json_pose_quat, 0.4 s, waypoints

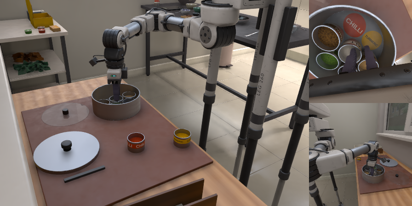R 595 -116 54, 0 0 -100, -40 -92 0, 20. Base. Camera 857 804 534, -37 -80 -48, -91 41 1
{"arm": {"position": [0.595, -0.116, 0.054], "rotation": [0.001, 0.979, -0.206, 0.000], "gripper": 0.020}, "base": [0.000, 0.000, 0.000]}

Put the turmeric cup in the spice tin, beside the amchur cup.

{"arm": {"position": [0.592, -0.104, 0.087]}}
